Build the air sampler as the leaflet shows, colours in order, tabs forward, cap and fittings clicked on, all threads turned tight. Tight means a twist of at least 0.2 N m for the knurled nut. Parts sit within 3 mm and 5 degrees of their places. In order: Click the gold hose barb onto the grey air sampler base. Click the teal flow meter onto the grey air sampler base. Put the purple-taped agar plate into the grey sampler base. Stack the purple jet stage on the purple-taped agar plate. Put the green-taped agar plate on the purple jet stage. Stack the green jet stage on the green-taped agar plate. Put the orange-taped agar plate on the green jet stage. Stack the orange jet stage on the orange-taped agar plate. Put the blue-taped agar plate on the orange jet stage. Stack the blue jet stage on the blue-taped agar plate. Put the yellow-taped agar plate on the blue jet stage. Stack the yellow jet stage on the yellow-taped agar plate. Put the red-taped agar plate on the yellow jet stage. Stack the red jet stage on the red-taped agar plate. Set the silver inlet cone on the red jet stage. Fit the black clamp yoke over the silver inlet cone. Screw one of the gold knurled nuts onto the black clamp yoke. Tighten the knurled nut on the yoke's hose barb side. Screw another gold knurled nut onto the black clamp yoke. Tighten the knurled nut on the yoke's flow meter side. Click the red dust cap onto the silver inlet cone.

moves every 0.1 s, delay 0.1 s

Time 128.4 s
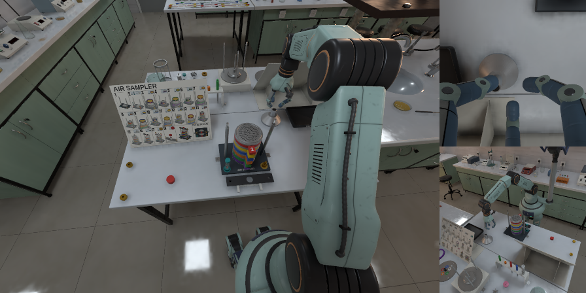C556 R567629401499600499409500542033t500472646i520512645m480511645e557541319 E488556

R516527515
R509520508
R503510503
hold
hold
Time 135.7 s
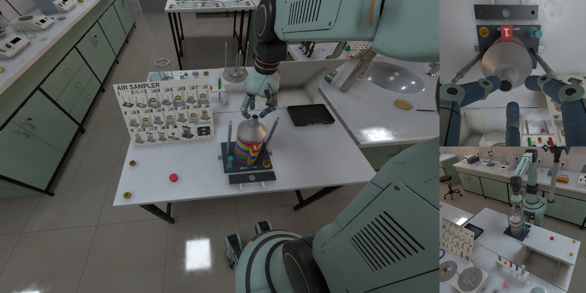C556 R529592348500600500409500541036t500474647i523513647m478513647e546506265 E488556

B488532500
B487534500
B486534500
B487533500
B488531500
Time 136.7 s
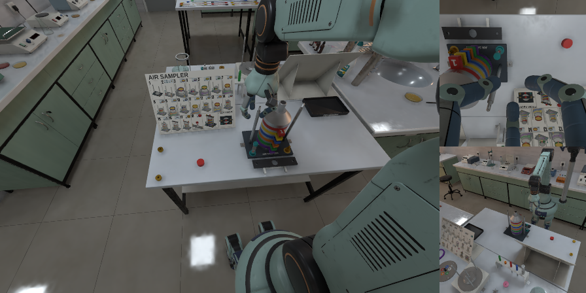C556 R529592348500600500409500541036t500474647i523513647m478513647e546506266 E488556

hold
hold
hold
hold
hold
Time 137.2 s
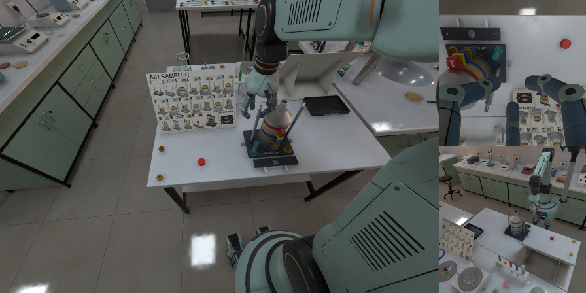C556 R529592348500600500409500541036t500474647i523513647m478513647e546506265 E488556

hold
R506493496
R512488491
R521495483
R529508478
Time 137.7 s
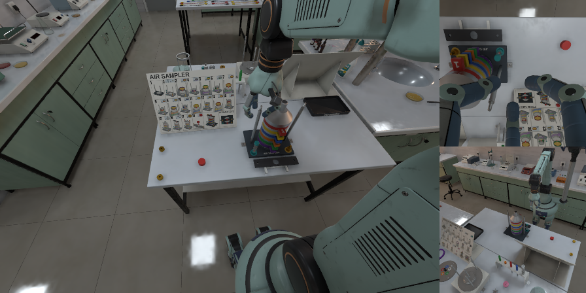C556 R531589346500600500409500541036t500474647i523513647m478513647e547505262 E488556

R531522478
R528532481t500495500i505503500m495503500
R525538483499501499500t500494500
R523540483t500495500i504502500
R523541483t500491500i508505500m492505500
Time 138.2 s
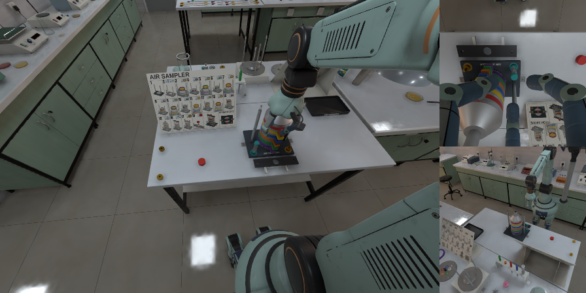C556 R547602335499600500409499542043t500470647i525515647m475515647e548504255 E488556

R523541483t500495500i504502500m496502500
R522541484t500487500i512507500m488507500
R522542485
R522543489
R520543494
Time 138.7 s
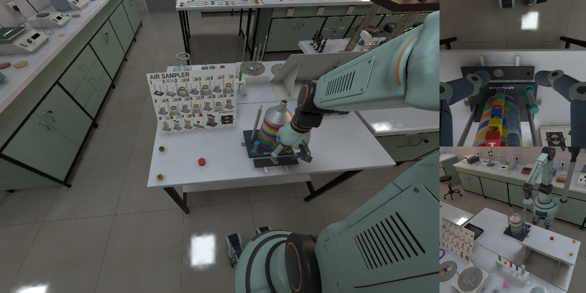C556 R559626326499600499409500542068t500457647i536521647m464521647e548505262 E488556

R517542499
R515539502
R510530502501501499500
R505520501
R502510500
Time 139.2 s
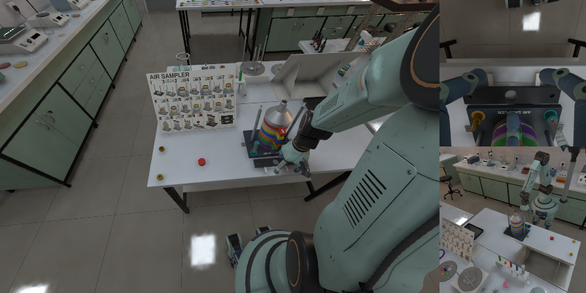C556 R568647325499600499409500542075t500455647i539523647m460523647e553511280 E488556

hold
hold
hold
R499509504
R498519507
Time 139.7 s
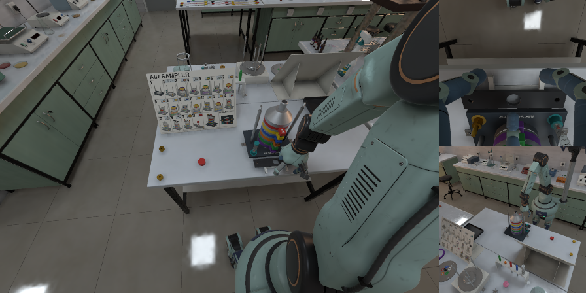C556 R568650325500600500410500543075t500455647i539523647m460523647e554512283 E488556

R498524508
R499525508
R500523504
R500518500
R500510495
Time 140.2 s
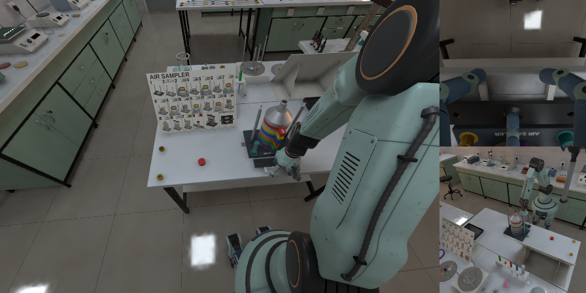C556 R568663328500600500410500543075t500455647i539523647m460523647e556519295 E488556

R501504490
R501500488
R501499487
R501500487
R501500488m501499499
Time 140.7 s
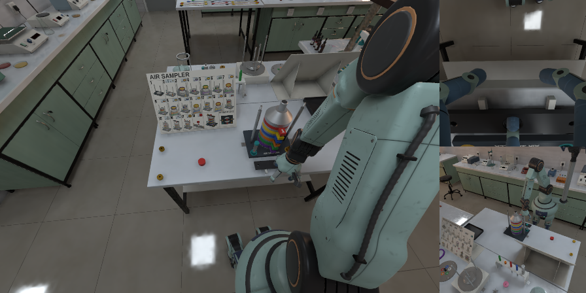C556 R568664323500600500410500543076t500455647i539523647m459524647e557519296 E488556

R501500488
R501500490
R501500494
hold
hold
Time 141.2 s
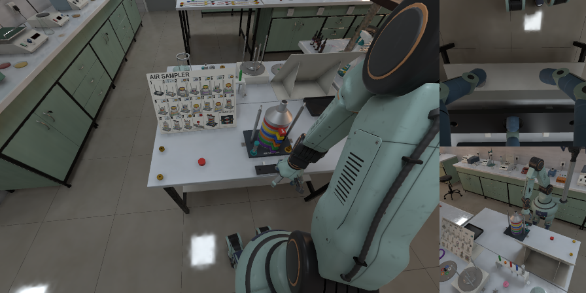C556 R568664318500600500410500543076t500454647i539523647m460523646e558518294 E488556

hold
R500492501
R500485505
R498488515
R497496524
R498503523
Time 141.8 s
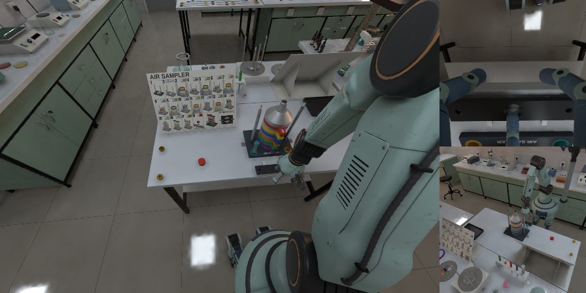C556 R568660321500600500410500543076t500454647i539523647m460523646e556516291 E488556

R499507516
R499510508
R500511503
R500508500
hold
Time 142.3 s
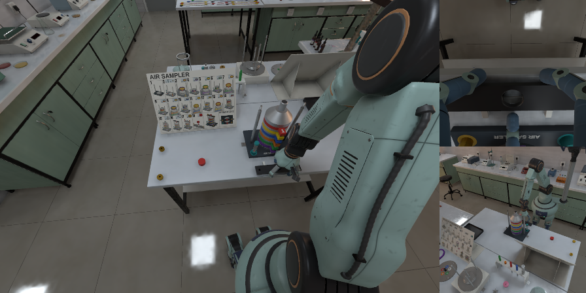C556 R568664328500600500410500543076t500454647i539523647m460523646e557520297 E488556

hold
Rt500505500i496497500m504498501
hold
Rt500505500i495497500
Rt500506500i495498500m505497500
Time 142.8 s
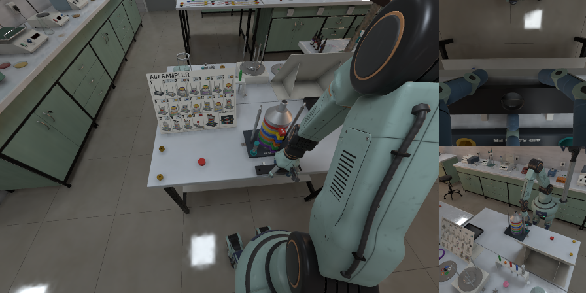C556 R567665328500600500410500543070t500458647i537521647m462522647e557521298 E488556

Rt500506500i495498500m505497500
Rt500506500i495497500m505497500
Rt500506500i495497500m501499500
Rt500506500i495497500
Rt500501499i495497499
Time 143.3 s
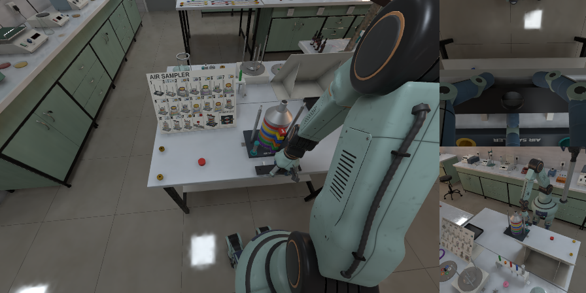C556 R567665328500600500410500543057t500466647i531518647m467519647e557521298 E488556

Ri494497499
hold
Ri495498500
Ri495498500
Rt500499501i495498500
Ri494498499
Rt500499500i494498499
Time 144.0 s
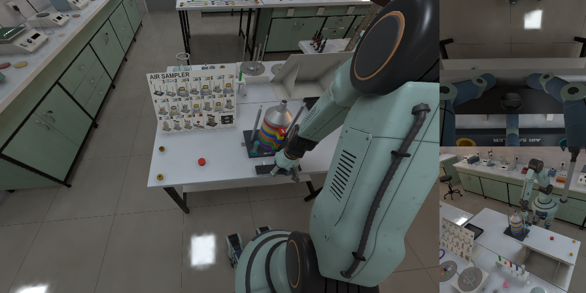C556 R567664328500600500410500543053t500466647i526513647m465519647e557521298 E488556

Ri494498499
Rt500503499i496499499m504499499
Rt500507499i492497497m509496498
Rt500510498i487494495m514493496
Rt500509498i486494494m515492496
hold
Rt500506498
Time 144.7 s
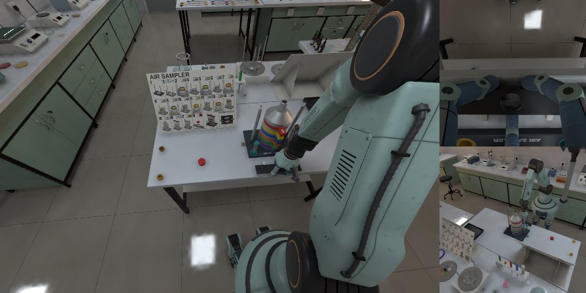C556 R567665328500600500410500543044t500472646i521508646m465519647e557521298 E488556

Rm515492496
Rt500504498
hold
Ri490500497
R500498500
R500490500
R500480498
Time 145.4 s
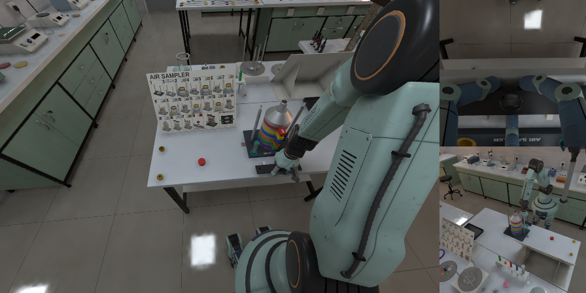C556 R567664328500600500410500543042t500473645i520507645m465519647e557521298 E488556

R501468493
R501458490
R501451490
R501449493
R500448499499499500500i490501497
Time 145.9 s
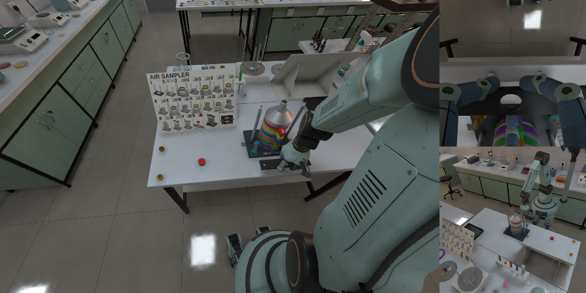C556 R568643324500600501410500543042t500473645i520507645m465519647e553510279 E488556

R499448507
R498449515
R497452522
R497456528
R497458532i489501497
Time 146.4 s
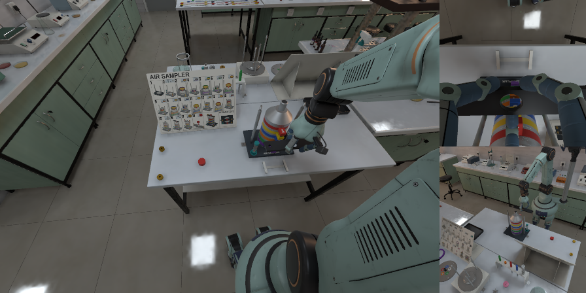C556 R567616332500600500409500542042t500473645i520507645m465519647e549505261 E488556

R496461534
R495462537
R495463538i489502496
R495466539501499501500
R495478539
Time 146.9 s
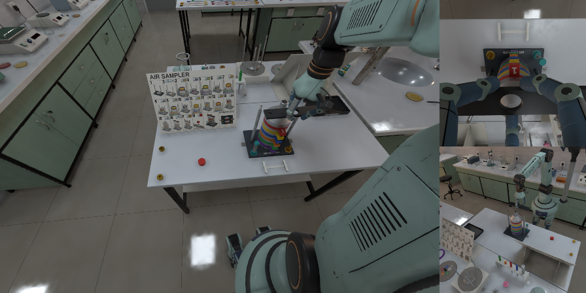C556 R565594351500600499409501542042t500473645i519507645m465519647e550506268 E488556

R495491538t500503499m516493495
R497504529500500500500t500504499i491498497m516493496
R498511516
R499507505
R500502500m515492496
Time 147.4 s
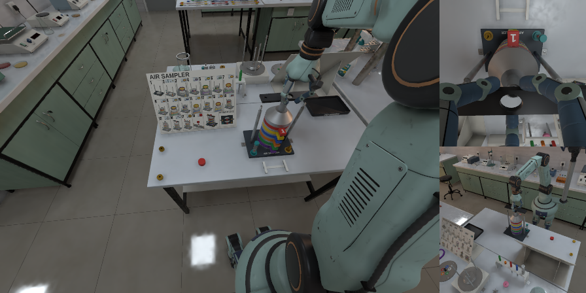C556 R563593366500600499409500542042t500474645i520506645m465519647e551511282 E488556

Ri490500496
hold
R500500500501500500500
R498505501502502500500i490501497
R497509502503504499500i490502497
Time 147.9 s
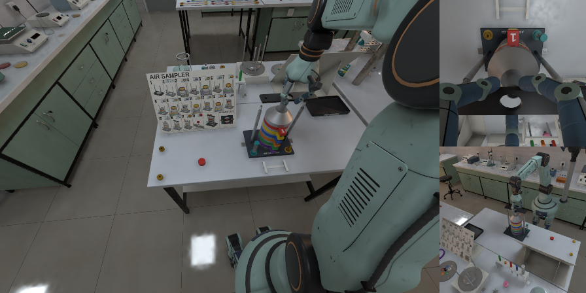C556 R563594366500600501409500542041t500474645i519506644m465519647e551511282 E488556

R497511502503503499500
R498510501
R500509500m515492496
R500509500
R500510500
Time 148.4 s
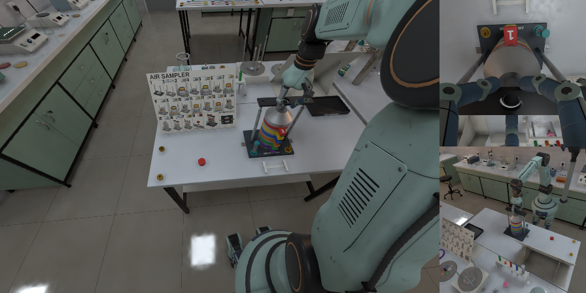C556 R562600367501600504411499545041t500474645i519506644m465519647e551511282 E488556

R500510500
R500509500i490502497
R500509499
R500510500
R500510500t500502499i493500498m512494497
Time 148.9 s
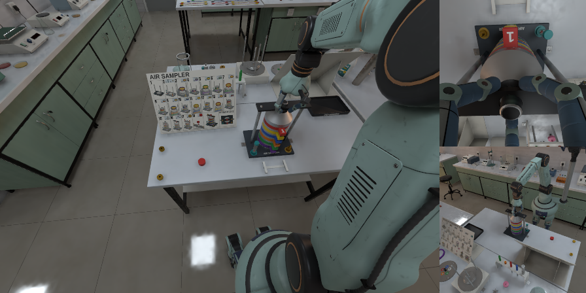C556 R562605367501600504411499545041t500474645i519506645m465519647e551512283 E488556

R500507500t500501499i497501499m504498499
R500503500t500499500i501501500m499500500
Rt500497500i503502500m497501500
Rt500495500i504503500m496502500
Rt500480501i522516501m487509499
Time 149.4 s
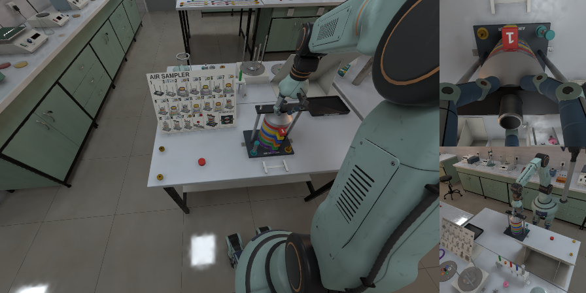C556 R562608367501600504411499545046t500472645i521507645m462520647e551512284 E488556

Rt500479502i522516502m485510500
Ri518514501m492506499
Rm501500500
R500498500m507497500
R500489500t500499500m506497500
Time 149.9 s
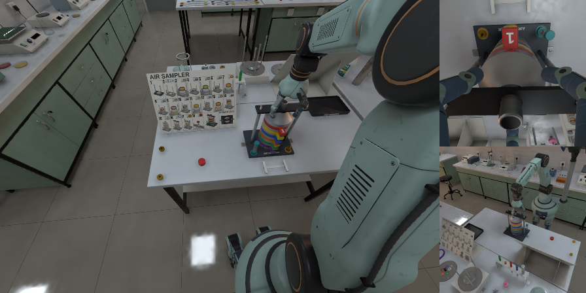C556 R562608367501600504411499545086t500451646i543524646m452527647e551512284 E488556

R500478500t500506500i494497500
R499471499498500501500t500512500i489494500m510494500
R496469500497500501500t500512500m510494500
R485475500497498500500t500512500i490494500m510494500
R472484499498495500500t500512500i490494500m511494500
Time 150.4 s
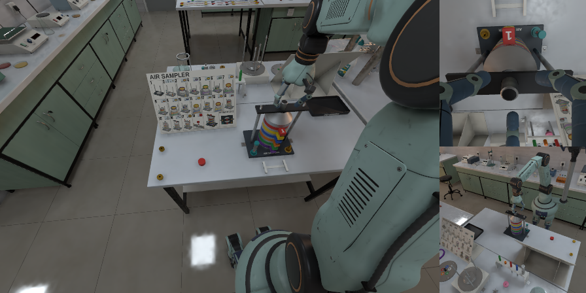C556 R560595367500600501411500545064t500462647i534519646m463521647e551511282 E488556

R459494498499493500500t500505500i491495500m511494500
R451503498500492501500t500505500i496498500m509495500
R448510498500491501500t500503500i497499500m505497500
R447513498500491501500t500503499i498499499m502499499
R448516498500492501500t500506499i492496498m506497498
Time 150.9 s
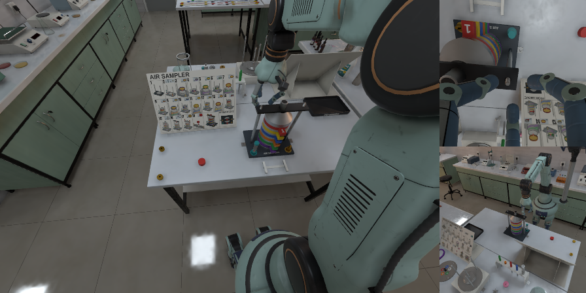C556 R536595366500600500405500531041t500472647i525514646m475514647e546511281 E488556

R450519498500492500500t500501500i499499500m501500500
R451521498500492500500t500499501m500500501
R452523498500492501500m498501501
R454525498500492501500
R454526498500492501500
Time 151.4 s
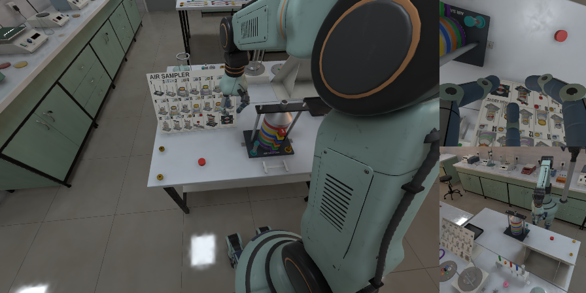C556 R509606365501600500401501516038t500473647i523513646m477514647e537515287 E488556

R452525497500493501500
R451524497500493501500
R452522498500493501500
R452520498500493501500
R450520498501493501500
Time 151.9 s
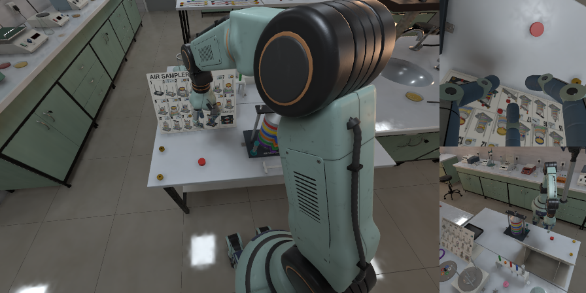C556 R482619364501600499400501502039t500472647i523513646m476514647e525522294 E488556

R450521498501493501500
R452522497500493501500
R453524497500493501500
R453527497500493501500
R454530497500494501500
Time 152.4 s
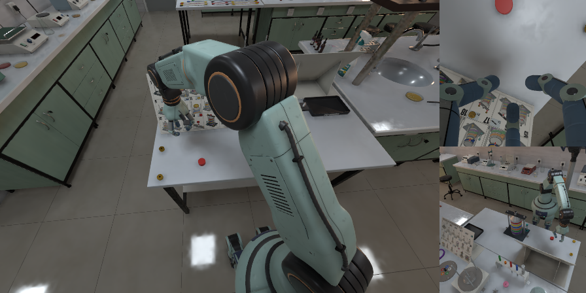C556 R455632362500600500401500489039t500472647i523513646m476514647e510535301 E488556

R456532498501494501500
R459532498501494501500
R462532497500495501500
R466531498500496500500
R475526499501497500500
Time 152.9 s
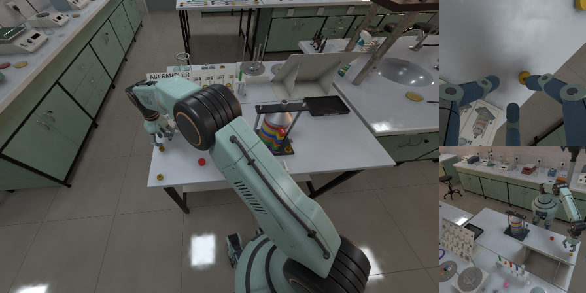C556 R432649361500600499402500478039t500472647i523513646m476514647e493554305 E488556

R485518499501498501500
R494508500
R499503500500499501500
hold
R500500500500500500500
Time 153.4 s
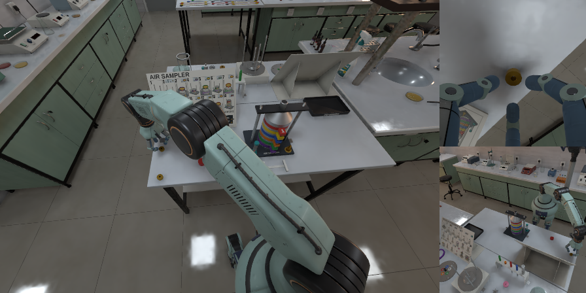C556 R426656360500600500403500475039t500472647i523513646m476514647e488564306 E488556

hold
R501501500
R501510500
R500519499t500506500i496498500m504497500
R500521499
R500517499t500506500m504497500
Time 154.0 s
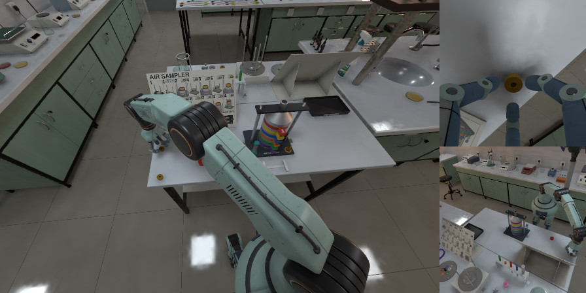C556 R427661360500600500403500475035t500475647i522513646m478513647e487566306 E488556

R500510500t500506500i496498500m505498500
Rt500506500i496498500m504498500
Rt500506500m505498500
Rt500501499i501500500m505497500
Rt500505498i495497498m505497498
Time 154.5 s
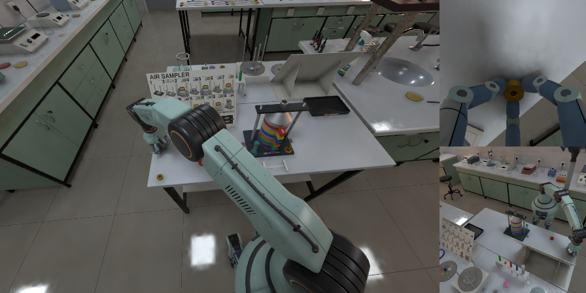C556 R427665360500600500403500475024t500482648i518511647m483511647e487568307 E488556

Rt500510495i488493494m512493493
R500498500t500512494i485492492m513492492
R501489500i486492493
R505479500t500511495
R517471501500498500500
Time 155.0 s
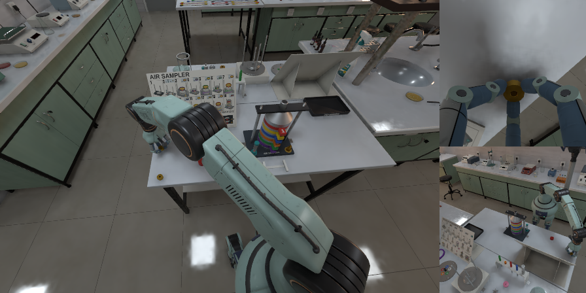C556 R427661360500600500403500475021t500483646i517510646m484510646e487567306 E488556

R530467502500496500500
R539466503500495500500t500512494i486491492m513491492
R542470503500495499500t500514493i484490491m515490491
R545472503500494499500t500515493i482489490m517489490
R547474504499493499500
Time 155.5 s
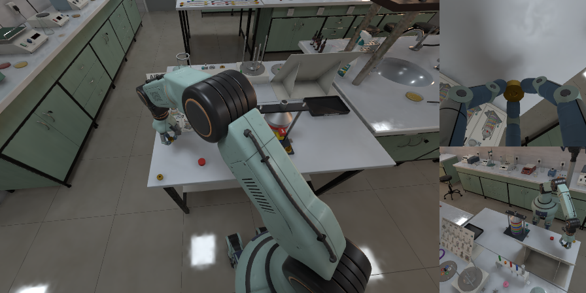C556 R445645361500600501405500468020t500483646i517510646m485510646e499547304 E488556

R547475504499493499500
R547476504500494499500
R547477504500493500500
R548478504500493500500
R548478505500493499500
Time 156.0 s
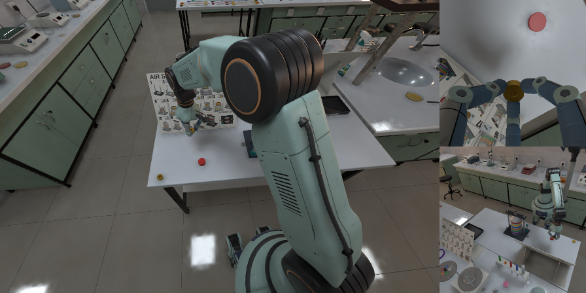C556 R472631363499600500411499455020t500483646i517510646m485510646e516530300 E488556

R547478505500493499500
R547478505499493499500
R546477505499493499500
R546476504500493499500
R546474504500493499500
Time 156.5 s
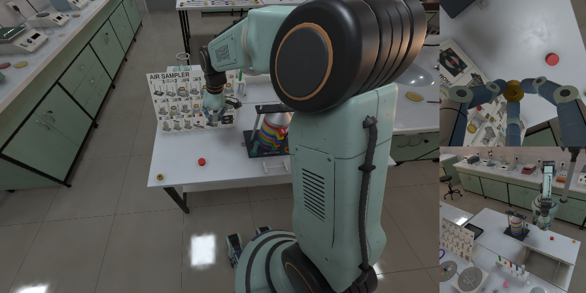C556 R498619366499600500417499444020t500483646i517510646m485510646e530521294 E488556

R544472504500493499500
R542470504500494499500m516488490
R543469504500495499500
R543470504500495499500
R544472504500494499500
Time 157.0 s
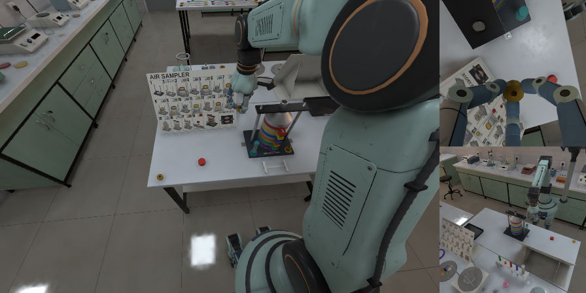C556 R522603368499600500425500434020t500483646i516510646m484509646e540514287 E488556

R546475504500494499500i484488491
R547480504500494499500
R549484504500493499500
R551490504500493500500
R552494504500493500500
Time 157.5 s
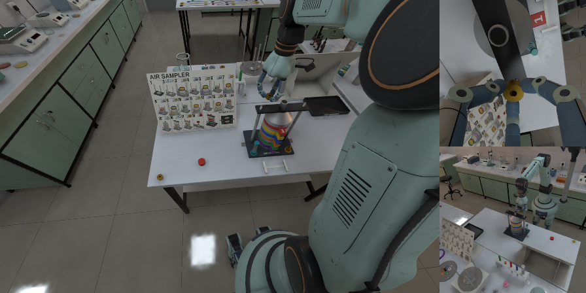C556 R549591370499600500433500425020t500483647i517509646m484509646e547512284 E488556

R552498504500493499500
R552500504500493499500
R550503504500493499500
R545506504500494499500
R533507503500496499500
